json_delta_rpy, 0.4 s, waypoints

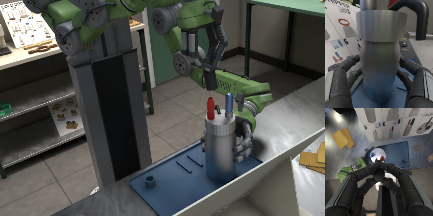R 603 30 319, 16 6 -99, -4 -100 -7, 0, tips 19 -4 145, 18 7 145, -18 6 145, -18 -5 146. L 633 43 89, 44 -89 -14, -90 -45 0, 72, tips 19 46 146, 18 -43 146, -18 -43 147, -18 46 146. Base. Camera 1205 -391 638, -78 38 -50, 48 87 -9

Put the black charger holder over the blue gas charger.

{"right": {"position": {"x": 35.7, "y": 28.4, "z": 7.4}, "rotation": {"roll": -4.1, "pitch": 6.9, "yaw": 30.6}, "thumb": {"thumb_x": -0.7, "thumb_y": 13.5, "thumb_z": -7.8}, "index": {"index_x": 0.0, "index_y": -22.5, "index_z": -12.6}, "middle": {"middle_x": 0.0, "middle_y": -23.3, "middle_z": -13.9}, "ring": {"ring_x": 0.0, "ring_y": 25.0, "ring_z": -15.1}}, "left": {"position": {"x": 0.0, "y": 0.8, "z": -0.1}, "grip": 0.46, "thumb": {"thumb_x": 0.0, "thumb_y": -18.3, "thumb_z": -2.0}, "index": {"index_x": 0.0, "index_y": 27.7, "index_z": -4.8}, "middle": {"middle_x": 0.0, "middle_y": 26.4, "middle_z": -4.7}, "ring": {"ring_x": 0.0, "ring_y": -27.4, "ring_z": -3.7}}, "base": {"forward": -0.1, "left": 0.1, "turn_left": 0.0}}
